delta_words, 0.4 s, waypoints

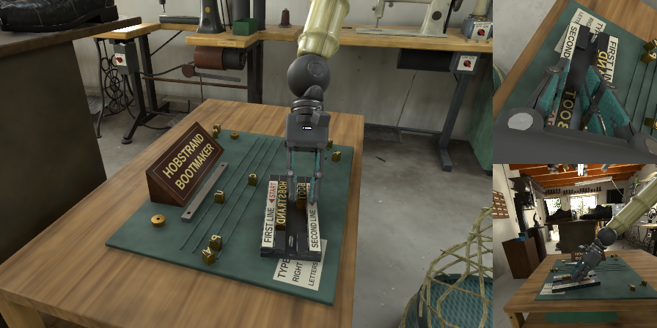R 105 368 524, -8 76 -64, -99 0 12, 26. Base. Camera 432, 0 50 86, 100 0 0

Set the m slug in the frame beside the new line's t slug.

R up 11 tipaway 0 B500500500
